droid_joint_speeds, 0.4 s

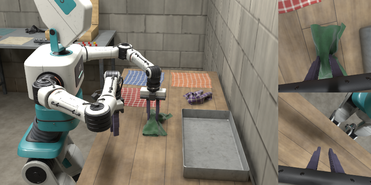R joints 89 44 -84 133 93 -95 64, 311 -144 103, 1 0 -100, -42 91 0, 30. L joints 87 26 -93 89 87 -85 -37, 492 102 37, 0 0 -100, 99 -16 0, 32. Torso joints 334. Base. Camera 432 -1441 876, -1 91 -41, 100 1 0

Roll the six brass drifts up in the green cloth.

[0.00, 0.00, 0.00, 0.00, 0.00, 0.00, 0.00, 0.77, 0.00, 0.00, 0.01, -0.01, 0.01, -0.01, -0.01, 0.79, 0.000, 0.000, 0.000, 0.000]
